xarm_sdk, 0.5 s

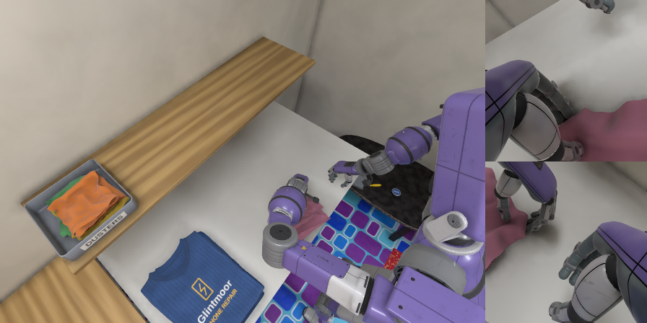R 339 -239 863, -10 6 -99, 99 0 -10, 30, tips 15 24 124, 21 69 125, 4 70 125, -13 69 122. L 447 -131 795, -4 0 -100, -31 95 1, 31, tips 14 -23 124, 21 -69 125, 4 -69 125, -12 -70 121. Base. Camera 303 435 1826, 36 -42 -83, -76 -65 0
right.set_servo_cartesian([338.9, -238.5, 862.9, -174.0, -3.4, 89.8])
right.set_gripper_position(267)
right.move_thumb(15.4, 24.3, 124.1)
right.move_index(20.8, 69.3, 125.2)
right.move_middle(4.0, 69.8, 125.1)
right.move_ring(-12.9, 69.5, 122.0)
left.set_servo_cartesian([447.3, -130.6, 794.6, 179.5, -2.2, -162.2])
left.set_gripper_position(273)
left.move_thumb(14.5, -23.1, 124.3)
left.move_index(20.5, -68.9, 125.4)
left.move_middle(3.6, -68.9, 124.9)
left.move_ring(-12.4, -70.1, 121.2)
base.move(0.0, 0.0, 0.0)

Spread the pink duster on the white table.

right.set_servo_cartesian([339.5, -238.7, 863.0, -174.0, -3.4, 89.8])
right.set_gripper_position(271)
right.move_thumb(15.4, 23.9, 123.9)
right.move_index(20.8, 69.5, 125.2)
right.move_middle(3.9, 70.7, 125.4)
left.set_servo_cartesian([447.4, -128.6, 790.6, 179.2, -2.3, -162.1])
left.set_gripper_position(143)
left.move_thumb(15.0, -30.3, 124.4)
left.move_index(20.5, -59.8, 125.4)
left.move_middle(3.6, -61.7, 125.0)
left.move_ring(-12.4, -62.8, 121.2)
base.move(0.1, -0.2, 0.0)
